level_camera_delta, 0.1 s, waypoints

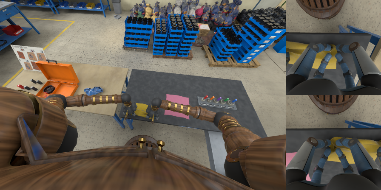R 87 914 305, -5 100 0, -60 -3 80, 29, tips 0 -24 179, 24 0 179, 0 24 179, -25 0 179. L -114 915 336, 5 100 -1, -80 3 -59, 28, tips 0 25 179, 24 0 179, 0 -23 179, -23 0 179. Base. Camera 1743, 0 86 51, 100 0 0

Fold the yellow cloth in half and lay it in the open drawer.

R502460507500500500499t500500500i500500500m500499499r501500500 L500460507501500500499t500500500i500500500m500499500r499500500 B500501500
